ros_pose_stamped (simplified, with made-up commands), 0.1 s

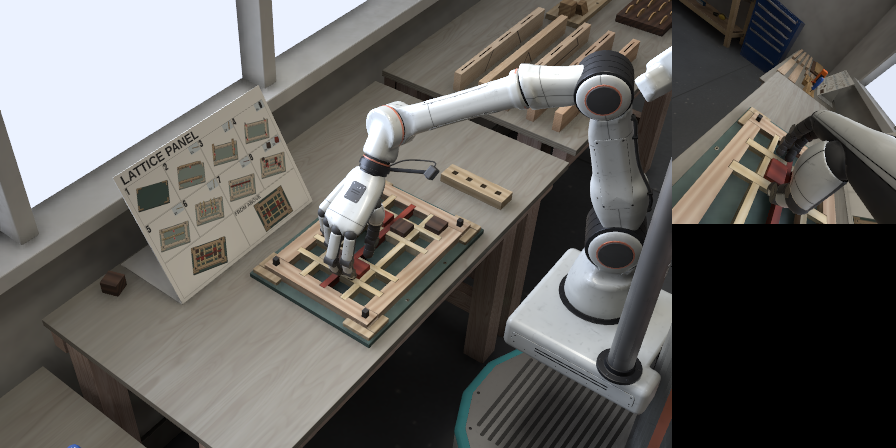R 470 329 50, -1 0 -100, 2 100 0, 50, tips 21 31 177, 34 102 178, 9 102 178, -14 58 93, -30 56 85. Base. Camera -312 1368 1318, 47 -58 -67, -78 -63 0
pose: {position: {x: 0.4699, y: 0.3286, z: 0.0497}, orientation: {x: -0.008, y: -1.000, z: 0.001, w: 0.006}}
gripper: {position: 0.0497}
thumb: {thumb_x: 0.0211, thumb_y: 0.0309, thumb_z: 0.1768}
index: {index_x: 0.0340, index_y: 0.1020, index_z: 0.1782}
middle: {middle_x: 0.0086, middle_y: 0.1017, middle_z: 0.1783}
ring: {ring_x: -0.0143, ring_y: 0.0576, ring_z: 0.0928}
little: {little_x: -0.0303, little_y: 0.0556, little_z: 0.0846}
base: {forward: 0.0000, left: 0.0000, turn_left: 0.000}

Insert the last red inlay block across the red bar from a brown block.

pose: {position: {x: 0.4699, y: 0.3224, z: 0.0648}, orientation: {x: -0.008, y: -1.000, z: 0.001, w: 0.006}}
gripper: {position: 0.0503}
thumb: {thumb_x: 0.0213, thumb_y: 0.0303, thumb_z: 0.1768}
index: {index_x: 0.0340, index_y: 0.1026, index_z: 0.1781}
middle: {middle_x: 0.0086, middle_y: 0.1016, middle_z: 0.1783}
ring: {ring_x: -0.0143, ring_y: 0.0566, ring_z: 0.0939}
little: {little_x: -0.0299, little_y: 0.0551, little_z: 0.0847}
base: {forward: 0.0000, left: 0.0001, turn_left: 0.000}
